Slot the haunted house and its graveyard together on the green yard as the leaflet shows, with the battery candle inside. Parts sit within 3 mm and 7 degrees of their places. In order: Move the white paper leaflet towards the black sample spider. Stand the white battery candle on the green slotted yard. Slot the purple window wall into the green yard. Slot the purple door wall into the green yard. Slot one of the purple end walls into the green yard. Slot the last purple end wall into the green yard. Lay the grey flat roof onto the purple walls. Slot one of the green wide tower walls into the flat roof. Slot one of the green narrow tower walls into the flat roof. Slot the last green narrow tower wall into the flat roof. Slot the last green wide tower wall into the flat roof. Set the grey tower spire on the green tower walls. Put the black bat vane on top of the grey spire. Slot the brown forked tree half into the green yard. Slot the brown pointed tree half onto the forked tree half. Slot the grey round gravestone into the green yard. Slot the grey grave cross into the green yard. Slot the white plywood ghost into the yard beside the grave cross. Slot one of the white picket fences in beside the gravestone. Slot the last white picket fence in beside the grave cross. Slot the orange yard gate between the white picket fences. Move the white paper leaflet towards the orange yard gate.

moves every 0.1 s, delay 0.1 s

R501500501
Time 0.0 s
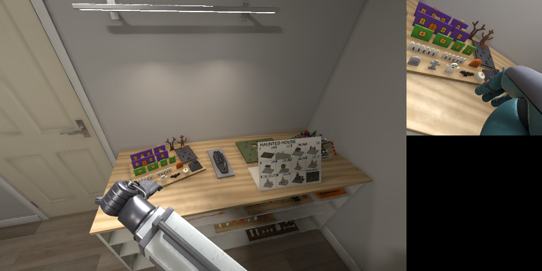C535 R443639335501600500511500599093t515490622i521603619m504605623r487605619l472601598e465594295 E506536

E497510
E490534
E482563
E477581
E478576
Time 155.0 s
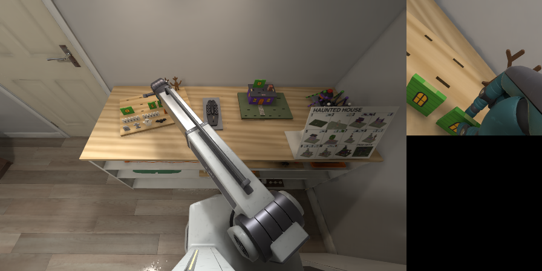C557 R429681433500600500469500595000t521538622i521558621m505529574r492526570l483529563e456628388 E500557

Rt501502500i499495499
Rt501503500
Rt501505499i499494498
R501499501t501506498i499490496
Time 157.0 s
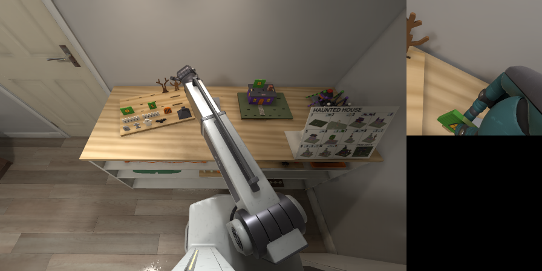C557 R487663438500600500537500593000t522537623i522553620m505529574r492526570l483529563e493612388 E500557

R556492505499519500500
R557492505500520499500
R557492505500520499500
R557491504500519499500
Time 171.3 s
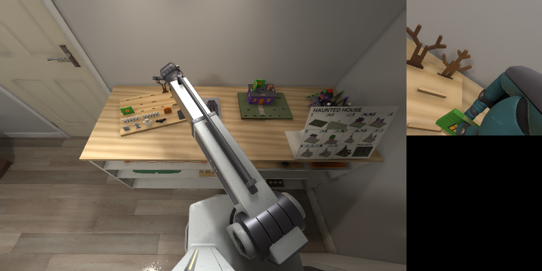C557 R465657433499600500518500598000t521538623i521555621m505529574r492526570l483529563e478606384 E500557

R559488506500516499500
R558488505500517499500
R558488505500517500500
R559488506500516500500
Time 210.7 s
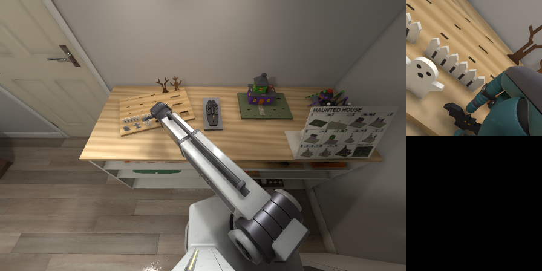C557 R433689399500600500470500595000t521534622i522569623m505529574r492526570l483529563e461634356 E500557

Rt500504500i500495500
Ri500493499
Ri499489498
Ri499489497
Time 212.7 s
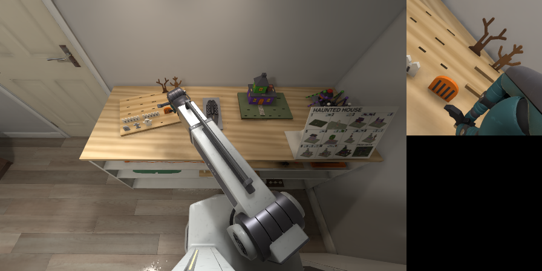C557 R461671409499600500473500596000t521537623i519553621m505529574r492526570l483529563e487618362 E500557

R554482518500503500500
R554482518500503500500
R555482518
R555481518500502499500
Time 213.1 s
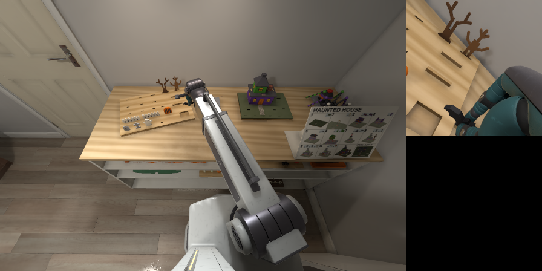C557 R483663416500600500476500597000t521537623i519553620m505529574r492526570l483529563e505612368 E500557

R555481518500503499500
R554482517
R554482518500502500500
R554482518500503500500
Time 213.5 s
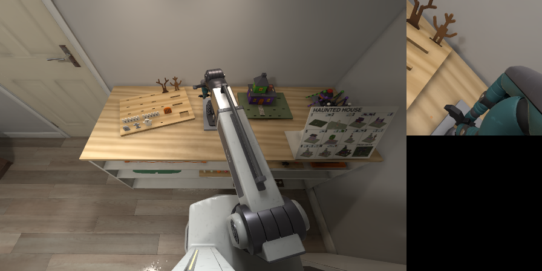C557 R505656423500600500479500598000t521537623i519553620m505529574r492526570l483529563e523605374 E500557

R554482518500503499500
R554482517500502499500
R554482517500502499500
R554482518500502500500
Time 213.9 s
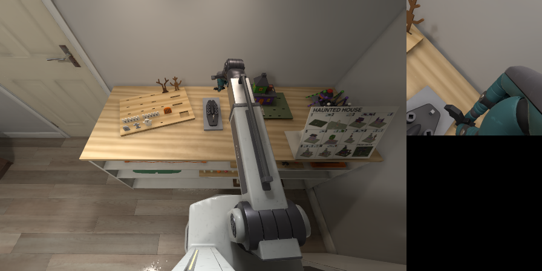C557 R527648430500600499482501598000t521537623i519553620m505529574r492526570l483529563e540599380 E500557

R554482518500503500500
R554481518
R554482517500502499500
R554482518500503499500
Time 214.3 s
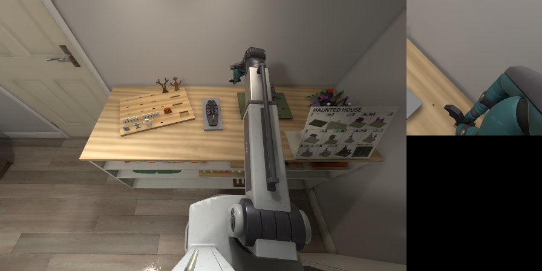C557 R550640438499600499485501599000t521537623i519553620m505529574r492526570l483529563e558592388 E500557

R554482518
R554481518500502499500
R553482517500503499500
R550483516
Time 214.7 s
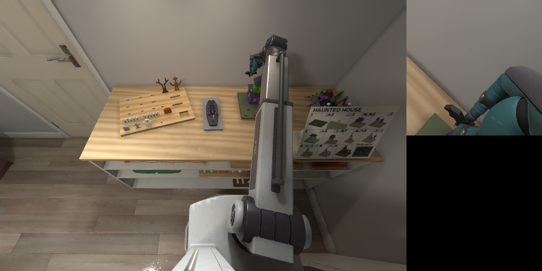C557 R572633445500600499489501599000t521537623i519553620m505529574r492526570l483529563e576585395 E500557

R546486514501502500500
R534494511
R521503507500501500500
R510508504
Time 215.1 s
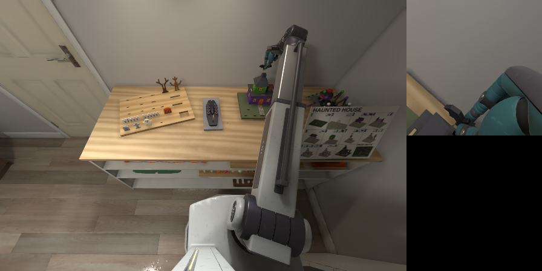C557 R588628450500600499491501600000t521537623i519553620m505529574r492526570l483529563e589583400 E500557

R504508502
hold
hold
hold
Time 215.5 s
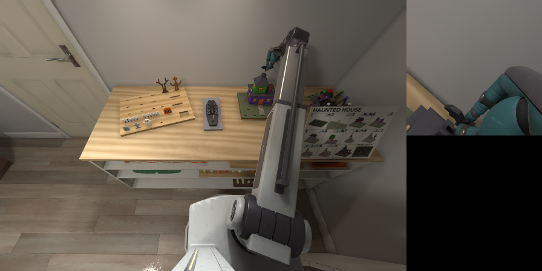C557 R590631451500600499491501600000t521537623i519553620m505529574r492526570l483529563e589584400 E500557

hold
hold
R499501500
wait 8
R500500501498500500500
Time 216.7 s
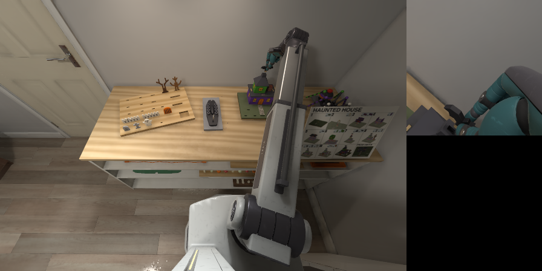C557 R590631451500600499491501600000t521537623i519553620m505529574r492526570l483529563e589585400 E500557

R500501501496501500500
R499502501495501500500
R499502502495501500500
R500501502495500500500
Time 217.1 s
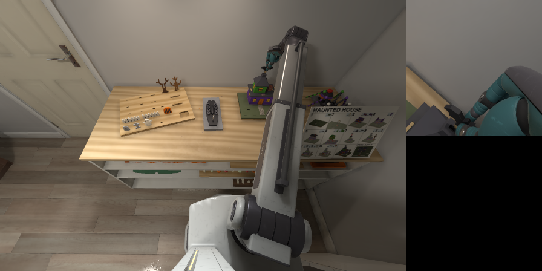C557 R589632451500600493493507599000t521537623i519553620m505529574r492526570l483529563e589584403 E500557

R500501502495500500500
R499502501495500500500
R499502502495500500500
R500502502495501500500
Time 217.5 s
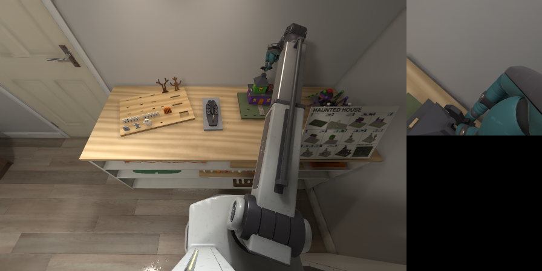C557 R589633451500599486493514599000t521537623i519553620m505529574r492526570l483529563e589583407 E500557

R500502502495501500500
R500502500
R501502500
R501504500
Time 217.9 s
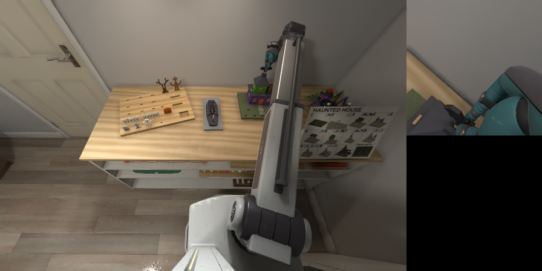C557 R589633451500598482493518598000t521537623i519553620m505529574r492526570l483529563e589583410 E500557

R500506501
R500507501
R500506500
R501505500500499500500
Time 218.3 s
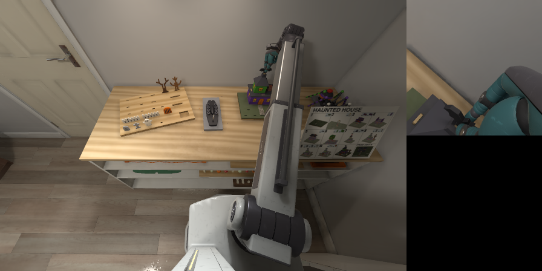C557 R589636451500598482493518598000t521537623i519553620m505529574r492526570l483529563e589585410 E500557

R501504500500498500500
hold
hold
hold
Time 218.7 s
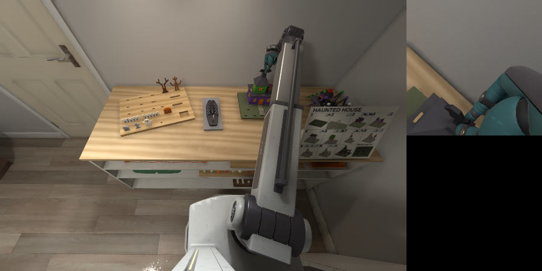C557 R589637451500598482492518598000t521537623i519553620m505529574r492526570l483529563e589586410 E500557

Rt505487499i499505501
Rt508488499
Rt510487499i498505501
Rt500491500i500505501
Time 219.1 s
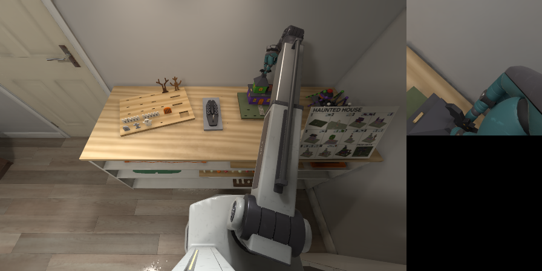C557 R589637451500598482492518598002t528526622i518557621m506529574r492526570l483529563e589586410 E500557

Rt494498500i501505501
Rt493502501i502505501
Rt496504500i502505500
Rt498503500i501505500
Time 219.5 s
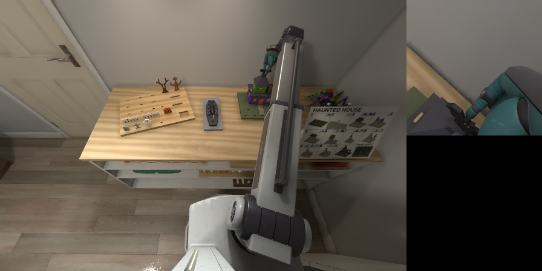C557 R589637451500598482492518598007t522525622i520563622m506529574r492526570l483529563e589586410 E500557

Ri501505501
hold
hold
Ri500501500
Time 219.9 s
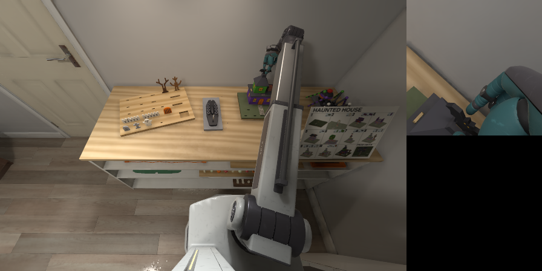C557 R589637451500598482492518598008t522526622i521568623m506529574r492526570l483529563e589586410 E500557

R500498500i500502500
R500488500
R500478500i500500499
R500474500
R500475500i500499500
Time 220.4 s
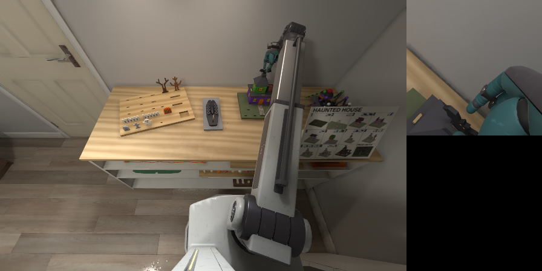C557 R589631451500598482492518598008t522526622i521569623m506529574r492526570l483529563e589579410 E500557

R500485501
hold
hold
R500500500
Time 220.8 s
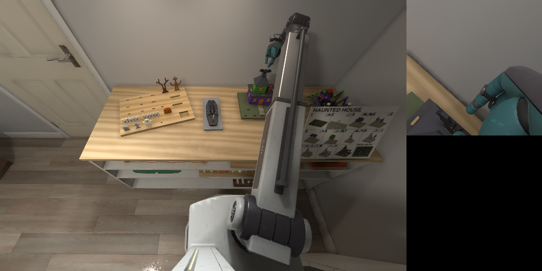C557 R589626451500598482492518598008t522526622i521569623m506529574r492526570l483529563e589576410 E500557

hold
B501509500
B503524500
B506539500
B507548500
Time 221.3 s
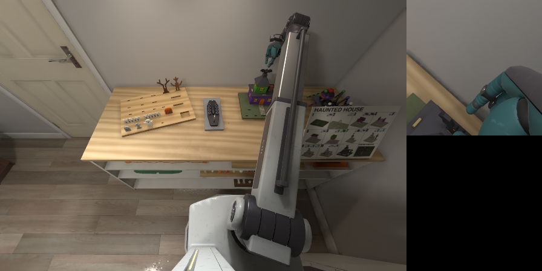C557 R584626452500598482492518598008t521526622i521569623m506529574r492526570l483529563e581576411 E500557

B507553500
B507550500
B506540500
B503524500
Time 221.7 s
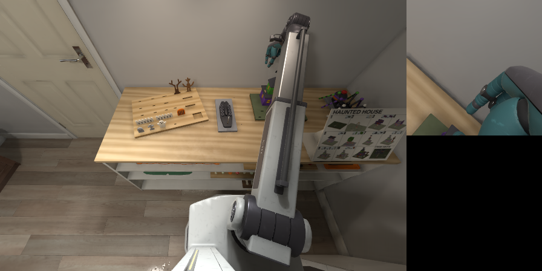C557 R587626454500598482491518598008t521526622i521569623m506529574r492526570l483529563e588577413 E500557

hold
hold
hold
hold
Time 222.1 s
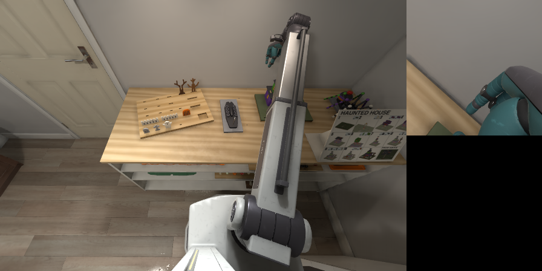C557 R593625451500598482492518598008t521526622i521569623m506529574r492526570l483529563e592575410 E500557

R488502502501499499500
R476505503501499498500
R462508504502498496500
R452510505502498495500
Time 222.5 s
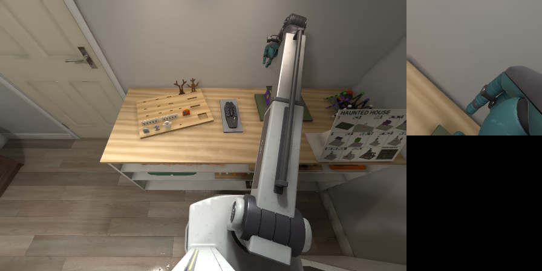C557 R585626452502598483491518598008t521526622i521569623m506529574r492526570l483529563e583577410 E500557

R445511505503497494500
R444511506503497494500
R444511505503497495500
R444511506503497495500
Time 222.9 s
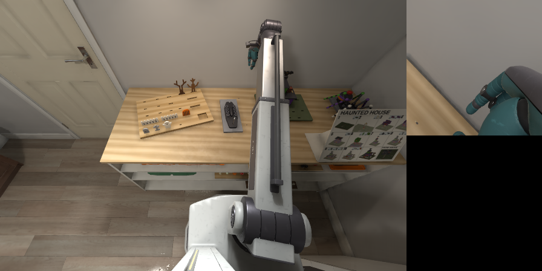C557 R563631454511598487488514598008t521526622i521569623m506529574r492526570l483529563e560582410 E500557

R444511506503497495500
R444511506503497495500
R445511505503497495500
R445511505503497495500
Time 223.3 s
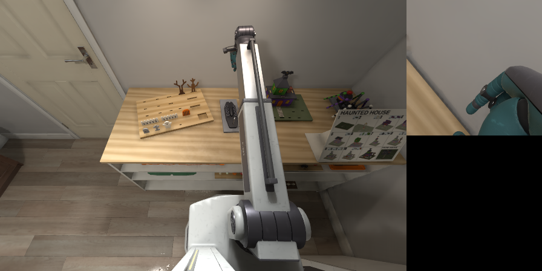C557 R540635457519598492485511598008t521526622i521569623m506529574r492526570l483529563e537586410 E500557

R445511505503497495500
R445511506504497495500
R445511506504496495500
R445512505503496496500
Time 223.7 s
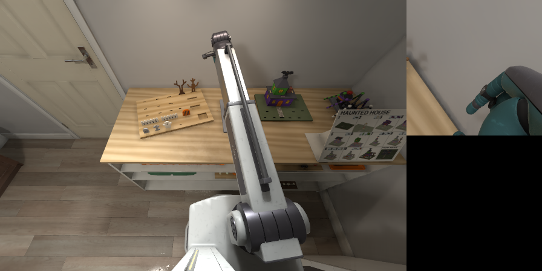C557 R518640459528596497482508598008t521526622i521569623m506529574r492526570l483529563e515592410 E500557

R445511505503497496500
R445511505504497495500
R445511505504496495500
R445511506504496495500
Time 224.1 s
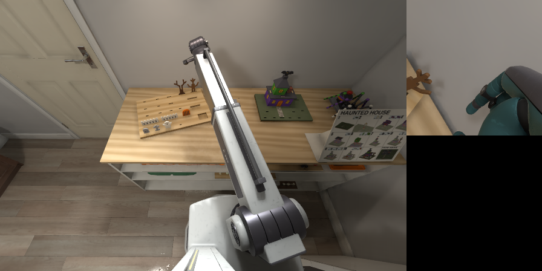C557 R494645461534594504477505597008t521526622i521569623m506529574r492526570l483529563e493597410 E500557

R446511506503496495500
R447513505503496496500
R451518504503497496500
R459524504503497497500
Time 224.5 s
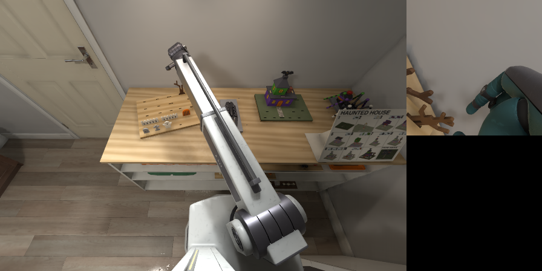C557 R472650463541591510472502596008t521526622i521569623m506529574r492526570l483529563e472604411 E500557

R472532503502498498500
R484535502502499499500
R494530501
R499523500
